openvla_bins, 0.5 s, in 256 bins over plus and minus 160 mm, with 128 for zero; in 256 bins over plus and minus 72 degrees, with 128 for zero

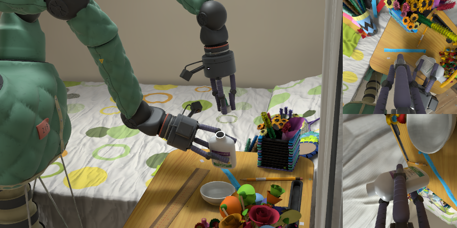R 137 90 1347, 93 37 -5, -33 88 34, 46. L 143 -18 1443, 17 94 30, 69 10 -72, 26. Camera 698, -5 -93 -37

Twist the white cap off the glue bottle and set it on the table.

128 128 128 128 128 128 92 129 186 182 141 196 162 0
